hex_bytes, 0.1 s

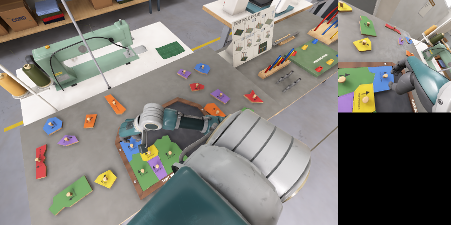R -160 620 228, -1 100 -1, -100 -1 9, 24, tips 15 28 124, 24 65 125, 6 67 125, -10 41 62, -21 39 57. Base. Head -44 59. Camera 696, 0 86 51, 100 0 0

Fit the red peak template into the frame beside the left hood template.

71E7437F58137F996EC31800800800800800800800800800800800800800800800800800800800800
